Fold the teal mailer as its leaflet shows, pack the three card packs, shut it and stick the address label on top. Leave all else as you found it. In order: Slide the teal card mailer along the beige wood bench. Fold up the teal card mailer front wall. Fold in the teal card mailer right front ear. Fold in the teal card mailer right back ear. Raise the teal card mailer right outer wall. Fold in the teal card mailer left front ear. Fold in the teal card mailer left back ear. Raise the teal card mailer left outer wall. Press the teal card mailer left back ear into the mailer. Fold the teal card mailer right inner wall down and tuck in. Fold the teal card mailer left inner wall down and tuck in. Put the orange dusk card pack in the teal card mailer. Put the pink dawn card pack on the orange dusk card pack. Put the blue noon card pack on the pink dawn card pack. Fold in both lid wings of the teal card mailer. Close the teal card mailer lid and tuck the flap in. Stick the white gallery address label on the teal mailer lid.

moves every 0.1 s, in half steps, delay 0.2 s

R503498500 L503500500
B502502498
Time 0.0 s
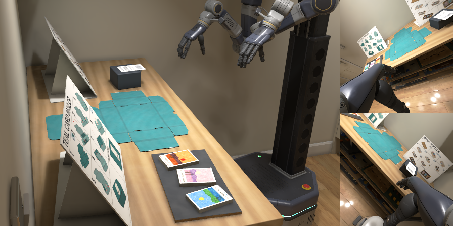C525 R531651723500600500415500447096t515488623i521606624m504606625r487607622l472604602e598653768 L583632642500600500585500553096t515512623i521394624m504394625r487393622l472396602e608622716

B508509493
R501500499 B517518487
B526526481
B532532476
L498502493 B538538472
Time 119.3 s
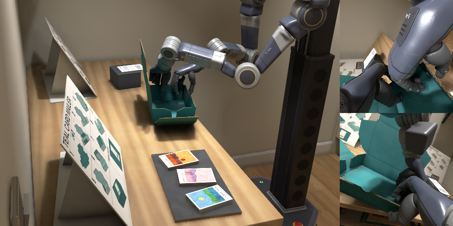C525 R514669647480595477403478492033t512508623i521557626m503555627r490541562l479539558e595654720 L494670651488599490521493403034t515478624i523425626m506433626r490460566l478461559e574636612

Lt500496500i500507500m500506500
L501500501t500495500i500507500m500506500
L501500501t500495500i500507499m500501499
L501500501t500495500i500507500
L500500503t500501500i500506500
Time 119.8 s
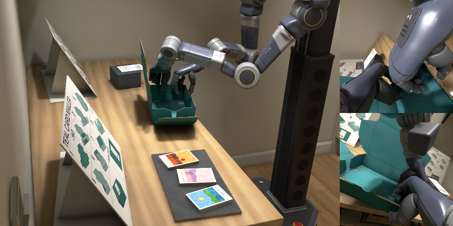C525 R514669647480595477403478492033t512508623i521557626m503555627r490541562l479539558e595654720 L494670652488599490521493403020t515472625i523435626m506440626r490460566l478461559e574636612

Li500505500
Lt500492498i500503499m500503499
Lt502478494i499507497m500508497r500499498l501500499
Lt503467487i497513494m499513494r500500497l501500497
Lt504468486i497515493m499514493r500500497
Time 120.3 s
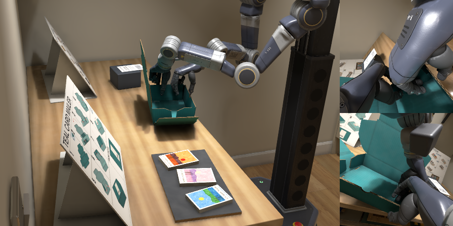C525 R514669647480595477403478492033t512508623i521557626m503554627r490541562l479539558e595654720 L494670652488599490521493403014t515471625i524443626m506441625r490460566l478461559e574636612

Li497516493m499514493r500500497l500500497
Lr500500497
L501498499r500500497l500499498
Lr500500497l501499498
hold
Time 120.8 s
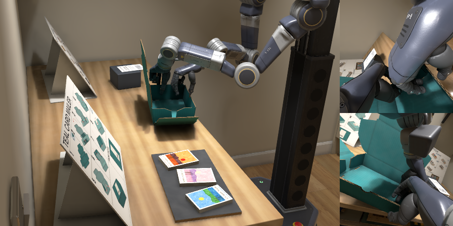C525 R514669647480595477403478492032t512508623i521557626m503553626r490541562l479539558e595654720 L494670652488599490521493403004t516463624i524445625m507444624r490460561l479460555e574636612

L501502499r500499497l500499498
L501506499
L501512499
L501518499r499499499l500499499
L501524499
L501528499
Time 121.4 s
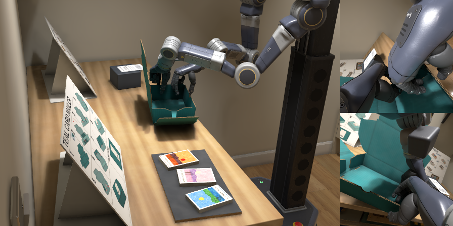C525 R514669647480595477403478492032t512508623i521557626m503553626r490541562l479539558e595654720 L494670652487599491522494403004t516463624i524445625m507444624r491459557l479459552e574636612

L501532499t503471486i497514494m498512494r500498499
L503538497
L503540497
L501540496
L501540496
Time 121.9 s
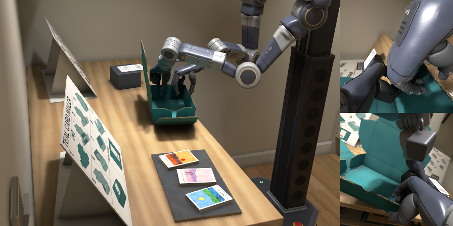C525 R514669647480595477403478492032t512508623i521557626m503553626r490541563l479539558e595654720 L494671653486599491522494403003t515464623i525447624m506445623r490457556l478458551e574636612

Rm499500500
hold
L503538494
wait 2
L503538494507500498500t503473489i496509496m500508497
L502538491516500501500t503476491i496508497m500507498
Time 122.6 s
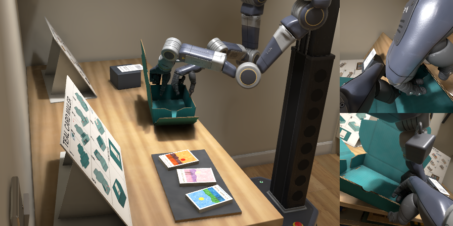C525 R514669647480595477403478491032t512508623i521557626m503553626r490541563l479539558e595654720 L494671653486599491522494403003t515465623i525448624m506446622r490457556l478458551e574636612

Rm500501501 L504540490520502502500t503478492i497507497m499506499
L502540491521502500500t503480493m499505499
L501538493513500498500t503481493i498507497
Rm500499500 L503542494t503482494
Rm500499499 L501546496i498506498
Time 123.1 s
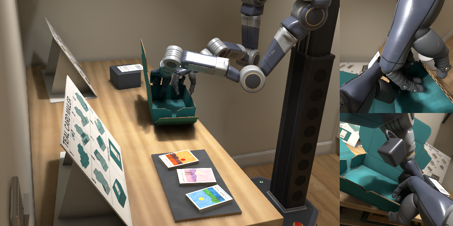C525 R514669647480595477403478491032t512508623i521557626m503554627r490541563l479539558e595654720 L494672652482598507520510403004t514465624i524447624m506445623r490456556l478458551e578639611

L501550496t503483494m499505498
hold
L503550494
Lt503483495
Rm500500501 Li499505498
hold
Rr500498502
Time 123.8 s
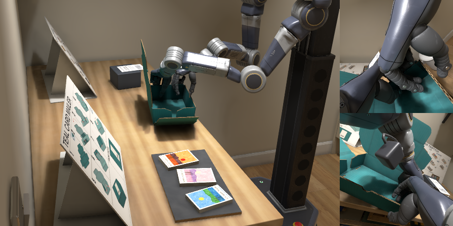C525 R514669647481595477403478491032t512508623i521557626m503554627r490542563l479539558e594654720 L494672653480598507520511403005t514466624i523447624m505446623r490456556l478458551e578640611

Rm500498499
Rm500497499
R500518500m499496499
R500510500
R501502499m499498500
R501498496m500498500
R498500493m500499500
R497508495
R496516496m501497499r500501500
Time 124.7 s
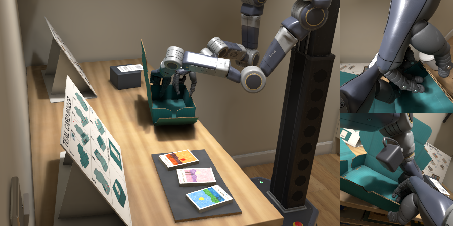C525 R515668647482596477403479491031t512508623i521557626m502551627r490540565l479539558e594654719 L494673653480598506520511403005t514466624i523448624m505446623r490456555l478458551e578640611

R497524497
R497530497
R497534497
R499540499
R499542499
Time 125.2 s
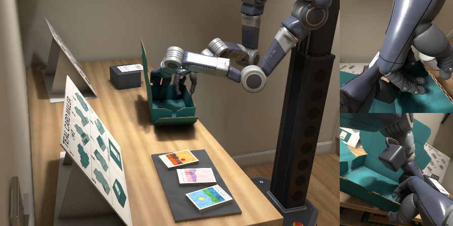C525 R515669646480595477403477492030t512508623i521557626m503548626r490541563l479539558e594654720 L494673653480598506520511403005t514466624i523448624m505446623r490456555l478458551e578640611

R499544499
hold
hold
hold
R499528499
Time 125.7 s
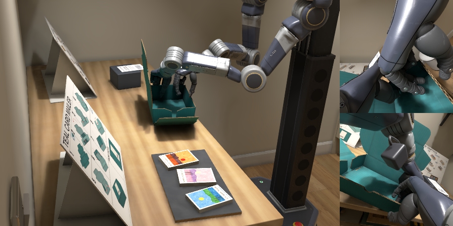C525 R514669646478595478403475492029t512508623i521557626m503548626r490541562l479539558e594654720 L494673653480598507520511403005t514466624i523448624m505446623r490456555l478458551e578639611

R500516497
R498506493r500499502
R498500490
R498508490
R495520493
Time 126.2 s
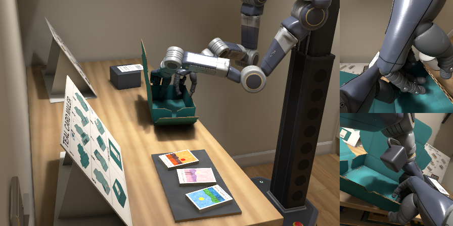C525 R515669646481596478403479492029t512508623i521557626m503548626r490541564l479539558e593654719 L494673653480598506520511403005t515467624i523448624m505446623r490456555l478458551e578640611

R496528496
R497536497
R498542496
R498546496
R498546496
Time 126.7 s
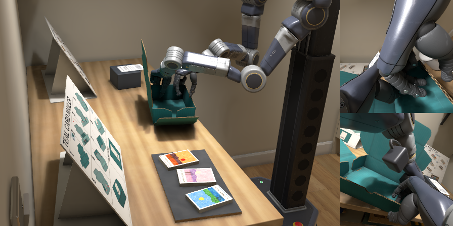C525 R515669645478595477403476492029t512508623i521557626m503548626r490541563l479539558e593654719 L494673653480598506520511403005t515467624i523448624m505446623r490456555l478458551e578639611

hold
hold
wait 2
R500540497497498492500 L504534496501500493500t501491497i500502499m500502499
R500534497 L506520500501500496500t499500500i500501500m500501500
R500530497498500493500 L506508503501500499500t500502500i500499500m500499500
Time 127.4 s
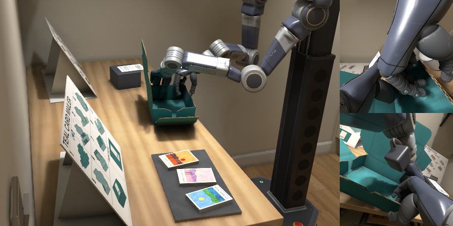C525 R515669645477595478403475492029t512508623i521557626m503548626r490541563l479539558e593654719 L494673653480598507520511403005t515467624i523448624m505446623r490456555l478458551e578639611

R501526499497500495500 L507500504500500500500t500503500i500497500m500497500
L504498501t501503500i500496500m500496500
L501498501t501507500i500489501m500491501r500501502l500501501
Lt501508500i500487501m500489501r500502504l501502505
L499494499t501504500i500489501m501490502r500502507l500501503
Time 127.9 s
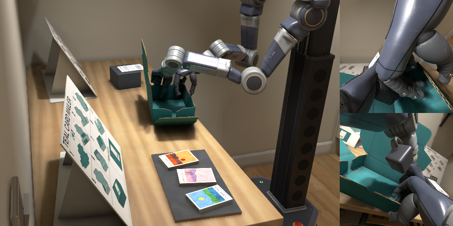C525 R514669645477595478404475493029t512508623i521557626m503548626r490540562l479539558e594654720 L495672653480598506520510403012t514470624i523445624m505443623r490456556l478458551e580641611

L500458494r500501504l501502504
L504420490500496500500r500500503l501502503
L517416469496488499500i501499500m500499500r500500502
L530430446493480496500l500500502
L539446433491474495500r500500502
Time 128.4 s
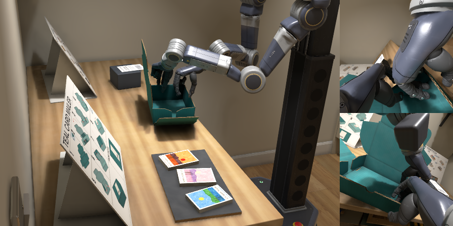C525 R514669645477595478403475493029t512508623i521557626m503548626r490540562l479539558e594654720 L495665653480598506521510403031t515476624i523431626m506431625r490459562l479461556e578639611

L539460430490472493500l500500501
L524480455493482496500r500501501l500500502
L508496485r500501501
hold
hold
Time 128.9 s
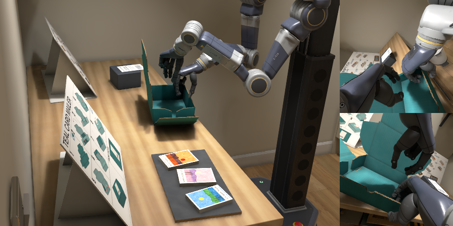C525 R514669645477595478403475493029t512508623i521557626m503548626r490540562l479539558e594654720 L504648637482598495541503409031t515476624i524430626m506430625r490459565l479461559e582642607

hold
hold
L499504499
hold
hold
hold
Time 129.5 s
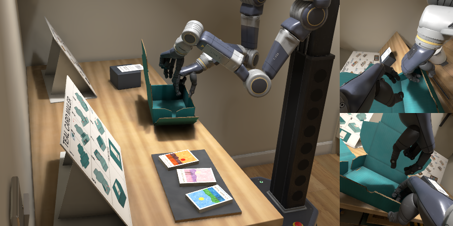C525 R514669645477595478403475493029t512508623i521557626m503548626r490540562l479539558e594654720 L504649636483598494541502409031t515476624i524430626m506430625r490460566l479461560e582642607

Rt503510501i502517500m502525500r500500503l500500502 L507498466497486497500t500508500i500492500m500492500
Ri502516500m503527500 L516494431496472496500t500511500i500489500m500489500
Ri502515499m502519499r500500504 L521490420496466496500t500509500
Ri501507500m502509499 L521490420496466496500m500496500
Rr500500505 L520492418494466495500
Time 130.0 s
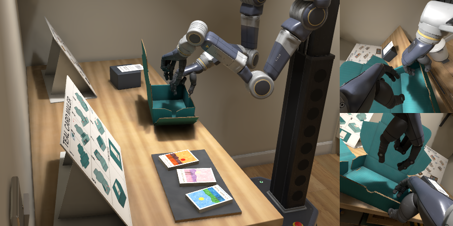C525 R514669645477595478404475493040t514516624i523571626m505571626r490540563l479539559e594654720 L507648627486598490553499415048t515484624i524422626m506422625r490460566l479461560e584643605

R501524499 L520494418494466495500
R501512499497500497500r499500506 L520492421496468496500
R503494500497500500500 L518492422496468496500
R504454501500498500500r499501506 L517494427497466495500
R504420504501494501500 L519496431500466497500
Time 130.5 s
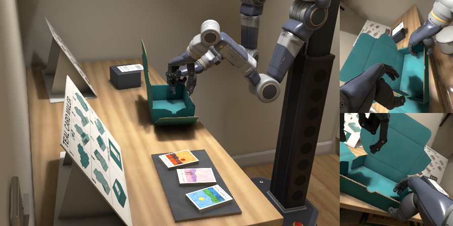C525 R515669645477595478403475493043t515517624i523576626m506576625r490540565l479539560e594654720 L513645604494598483578494437052t515486624i524420626m506420625r490460566l479461560e588644602

R502434504506482503500r500500499 L519496437501468499500
R497468506513472504500 L519498439503468497500
R492488506514470505500 L515498441503466497500
R489496506514470505500r501500498 L515502441503466500500
R490498505517468505500 L514506443503466500500
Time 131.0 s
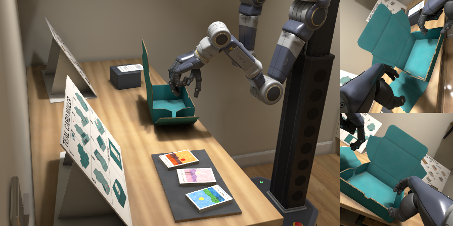C525 R514656646478596482406474476043t515518624i524576626m506576625r489540568l479539560e590654717 L518644585503599484593492465052t515486624i524420626m506420625r490460566l479461560e590645599

R492500506517468505500r500500498 L514510448504466498500
R492500506516468506500 L513514453504468501500
R492498506516468506500 L512518454504468501500
R492500506517470505500 L512520457504468501500
R492500506516470503500 L511520461503470503500
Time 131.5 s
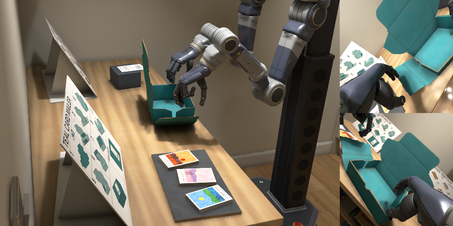C525 R511655647478597490420476445043t515518624i524576626m506576625r490540566l479539560e588654716 L521647570507599490600492497052t515486624i524420626m506420625r490460566l479461560e592645598

R492500506514468505500 L507514477503480503500
R492500506516468506500
R492500506517468505500
R492500506517470505500
R492500506516470506500
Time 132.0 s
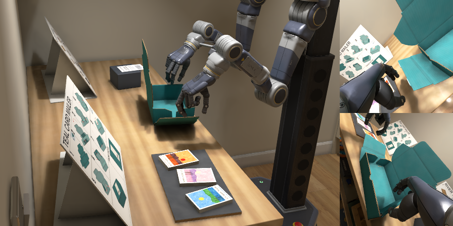C525 R508655649475597499441484421043t515518624i524576626m506576625r490540566l479539560e583653714 L523651563507600494599493515052t515486624i524420626m506420625r490460566l479461560e595647599

R492498506514468505500
R493498507516468503500
R493500507517470505500
R493500505517470505500
R492500506517468505500
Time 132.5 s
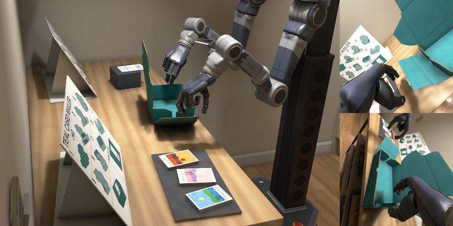C525 R506655651469595506468496405043t515518624i524576626m506576625r490540566l479539560e576652712 L523651563507600494599493515052t515486624i524420626m506420625r490460566l479461560e595647599

R492500506517468505500
R495498506514472505500
R497498506509484502500
R500500503501494501500
R501500501
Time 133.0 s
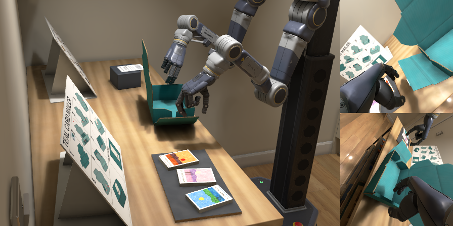C525 R503655652463592511496510401043t515518624i524576626m506576625r490540566l479539560e568650711 L523651563507600494599493515052t515486624i524420626m506420625r490460566l479461560e595647599

hold
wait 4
R503498503 L503496503
hold
R503500503 L503496503
hold
